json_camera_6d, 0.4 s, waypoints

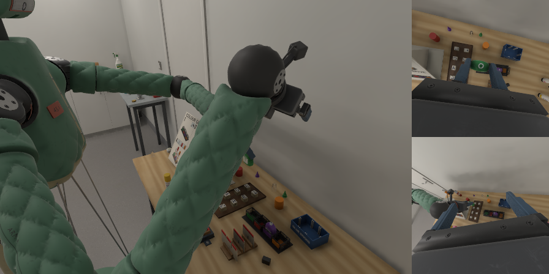R 173 -71 577, 46 14 88, 78 42 -47, 110. L 154 58 922, 53 64 56, 43 38 -82, 42. Base. Camera 756, -7 -90 -44
{"right": {"position": [0.173, -0.071, 0.577], "rotation": [0.432, -0.898, -0.087, 0.777, 0.420, -0.469], "gripper": 0.110}, "left": {"position": [0.154, 0.058, 0.922], "rotation": [0.735, -0.674, 0.072, 0.426, 0.377, -0.822], "gripper": 0.042}, "base": [0.000, 0.000, 0.000]}

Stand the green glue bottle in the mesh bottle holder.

{"right": {"position": [0.173, -0.071, 0.577], "rotation": [0.432, -0.898, -0.087, 0.778, 0.419, -0.469], "gripper": 0.110}, "left": {"position": [0.184, 0.216, 0.958], "rotation": [0.703, -0.700, 0.122, 0.493, 0.358, -0.793], "gripper": 0.040}, "base": [0.000, 0.000, 0.000]}
